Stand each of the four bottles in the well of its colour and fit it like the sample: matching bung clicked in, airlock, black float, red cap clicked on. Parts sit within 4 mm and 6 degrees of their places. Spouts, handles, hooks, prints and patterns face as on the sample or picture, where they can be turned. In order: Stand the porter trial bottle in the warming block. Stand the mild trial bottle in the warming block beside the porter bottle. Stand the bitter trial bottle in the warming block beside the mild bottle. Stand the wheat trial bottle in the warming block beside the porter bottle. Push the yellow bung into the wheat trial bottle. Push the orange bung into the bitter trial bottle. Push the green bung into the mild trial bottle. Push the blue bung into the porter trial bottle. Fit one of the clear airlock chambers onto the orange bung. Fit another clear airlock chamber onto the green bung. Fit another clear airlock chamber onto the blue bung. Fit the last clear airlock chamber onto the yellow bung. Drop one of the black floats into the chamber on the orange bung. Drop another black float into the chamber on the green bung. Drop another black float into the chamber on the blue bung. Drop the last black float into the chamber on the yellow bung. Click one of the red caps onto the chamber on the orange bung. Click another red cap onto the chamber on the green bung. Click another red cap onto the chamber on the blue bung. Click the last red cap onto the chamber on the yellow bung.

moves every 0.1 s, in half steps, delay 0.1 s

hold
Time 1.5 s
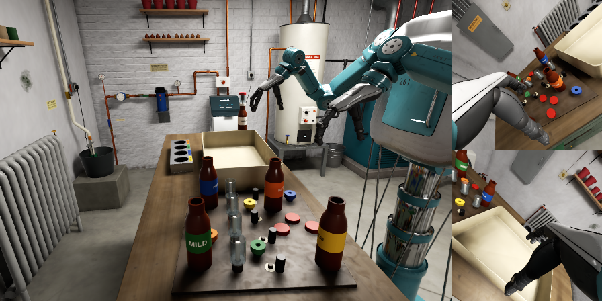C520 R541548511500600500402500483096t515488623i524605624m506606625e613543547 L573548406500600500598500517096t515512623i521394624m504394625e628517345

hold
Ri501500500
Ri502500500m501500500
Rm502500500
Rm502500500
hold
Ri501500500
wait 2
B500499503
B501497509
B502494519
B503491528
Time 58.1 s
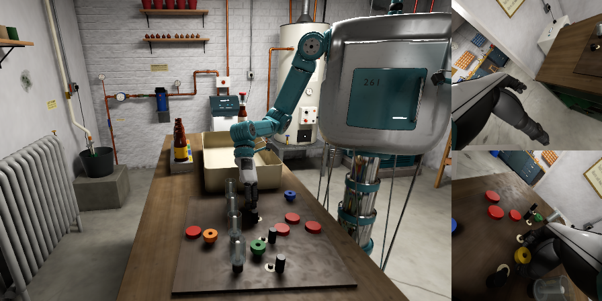C520 R517605422500600500500500400038t515521624i524574625m506574626e552561507 L628548370500600500536500593096t515512623i521394624m504394625e708517386

Rt500499500m500495500
Ri499500500m500495500
Rm500495500
Rm500495500
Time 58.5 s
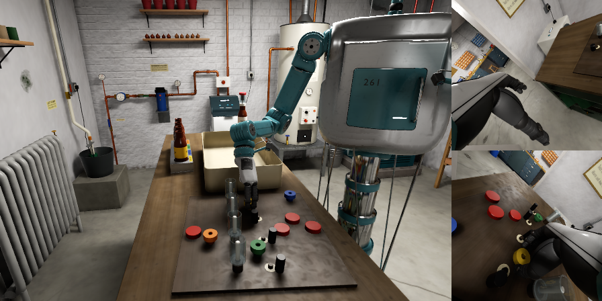C520 R517604422500600500500500400036t515520624i524575625m506567626e552561507 L628548370500600500536500593096t515512623i521394624m504394625e708517386

Rt500504500i500499500m500498499
Rt501512498i500495499m500497498
Rt501514498m500496498
R500498500i500495500m500493498
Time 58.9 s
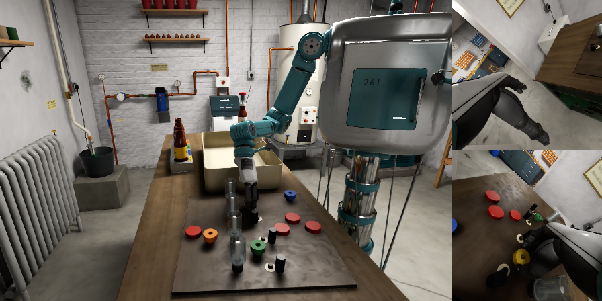C520 R517604422500600500500500400033t515521624i524573625m506566625e552561507 L628548370500600500536500593096t515512623i521394624m504394625e708517386

R500484500t500510498i500496500m500491497
R500466500500502500500t500512497i499495499m499489496
R496440503500510500500t500515497i499495499m499488496
R494418508500518500500t500516496i499494499m499488495
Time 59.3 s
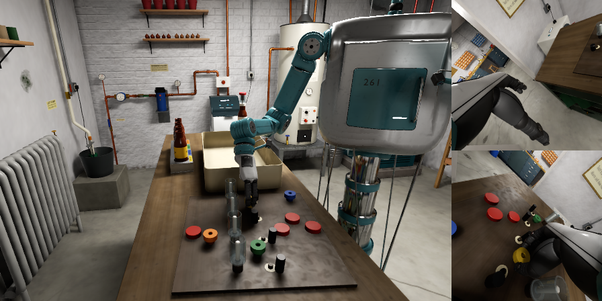C520 R517601422500600500499500400029t516524624i524569625m506566626e551560507 L628548370500600500536500593096t515512623i521394624m504394625e708517386

R485404519500526500500t500517496i500495499e494498499
R474402531500530500500e491498500
R459418551500534500500t500519495i500494499m500488496e490494510
R444440570500536500500t500522494i499493499m500487495e491492525
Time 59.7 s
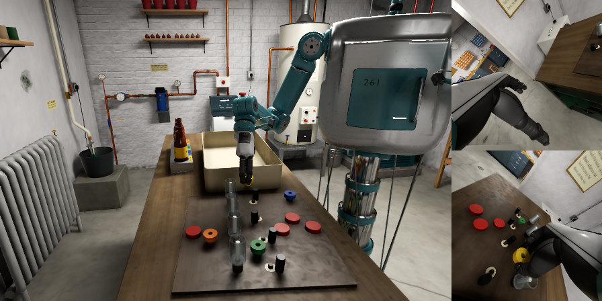C520 R514582426500600500482500402028t516524624i523569625m506565625e550560508 L628548370500600500536500593096t515512623i521394624m504394625e708517386

R435458583501536498500t501524493i499492498m500485494e495492531
R433468587501538498500
R433474587502540501500
R432474584502540501500
